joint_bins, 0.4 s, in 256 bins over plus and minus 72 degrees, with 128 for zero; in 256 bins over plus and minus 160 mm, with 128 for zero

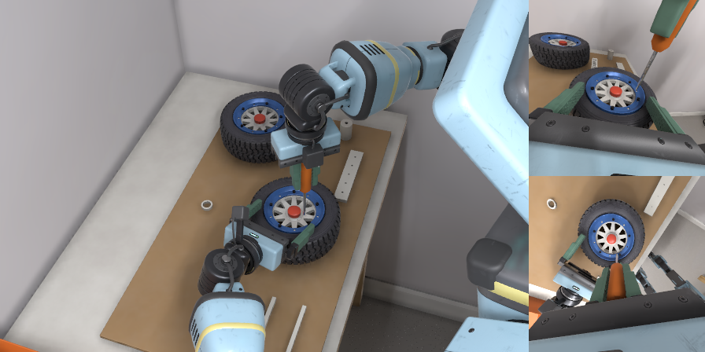R joints 103 11 -81 78 -93 98 -80, 506 -14 203, 1 0 -100, -53 -85 -1, 22. L joints 66 31 -66 78 -51 43 -79, 537 15 98, 10 -96 -27, -99 -10 0, 110. Torso joints 487. Base. Camera 43 627 1078, 45 -51 -74, -78 -63 -4

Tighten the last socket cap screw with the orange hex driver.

128 130 127 134 129 127 52 29 128 128 128 128 128 128 128 254 128 128 128 128
